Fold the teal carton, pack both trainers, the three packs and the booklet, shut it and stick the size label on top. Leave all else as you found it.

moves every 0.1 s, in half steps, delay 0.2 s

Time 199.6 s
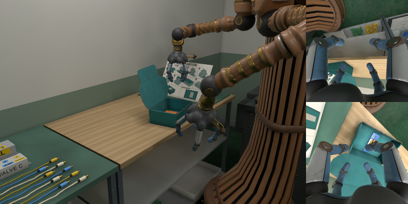C519 R539597661500600499424499435076t500452679i548500679m500548679r451500679e575528757 L546626504490592538481536409109t500564679i564500679m500436679r435500679e629499441

R519458595501518498500t500498500i502500500m500502500r498500500e581472556
R511468593501518498500i502500500e575474546
R502478588501516498500t500498500i502500500m500502500r498500500
R489492583502516501500
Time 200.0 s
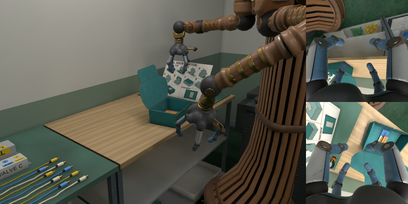C519 R543588681500600499416499446082t500449679i550500679m500551679r449500679e593522771 L546626504490592538481536409109t500564679i564500679m500436679r435500679e629500441

R478506579502516501500i502500500m500502500
R465524577501516498500i501500500r499500500
R456538572501514498500t500499500i501500500r498500500
R448546570502514501500i501500500m500501500e507518499
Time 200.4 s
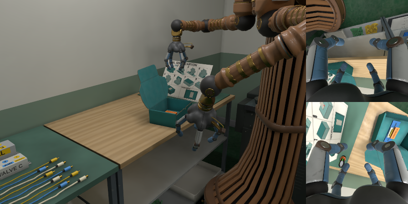C519 R539587700500600499410500457085t500448679i553500679m500552679r448500679e608521777 L546626504490592538481536409109t500564679i564500679m500436679r435500679e629500441

R443550567501514503500t500498500m500501500e501514498
R443550567501514503500t500499500i501500500m500501500
R443552567502514501500t500499500i502500500m500502500r499500500
R441550566502516501500m500501500
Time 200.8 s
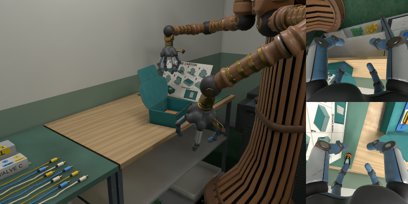C519 R527598715501600499406500467088t500446679i553500679m500553679r446500679e610525778 L546627504490592538481536409109t500564679i564500679m500436679r435500679e629499441

R441552566503516504500t500499500m500501500r499500500
R441552566503514504500m500501500
R444552565501514503500t500498500i501500500m500502500r498500500e472518485
R442552564501514503500
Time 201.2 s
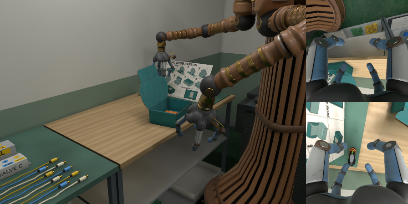C519 R514609730501600499402501478090t500445679i555500679m500555679r445500679e608531776 L546626504490592538481536409109t500564679i564500679m500436679r435500679e629499441

R441550566503514504500i502500500
R441550566504514502500i501500500
R444546561504514502500
R465528536
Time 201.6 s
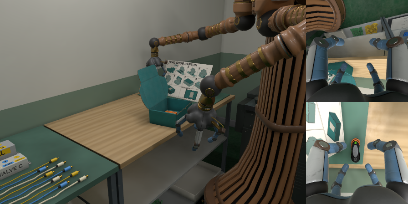C519 R501621745501600499401501488093t500444679i556500679m500556679r444500679e601535772 L546626504490592538481536409109t500564679i564500679m500436679r435500679e629499441

R490508510
hold
R503496499501500503500
R501504498
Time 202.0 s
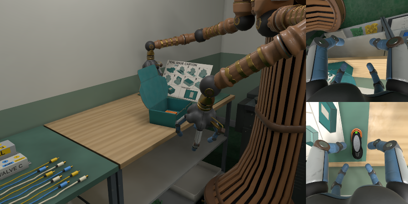C519 R494626751501600500400501493093t500444679i556500679m500556679r444500679e596538768 L546626504490592538481536409109t500564679i564500679m500436679r435500679e629499441

R498534499500496500500e490514490
R496560503500494500500e485522485
R498558504500496500500
R502542501
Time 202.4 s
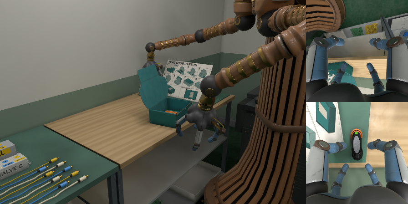C519 R494631751500600500400500491093t500444679i556500679m500556679r444500679e596540768 L546626504490592538481536409109t500564679i564500679m500436679r435500679e629500441

R503534499
R504532500
R502534501
R500532500
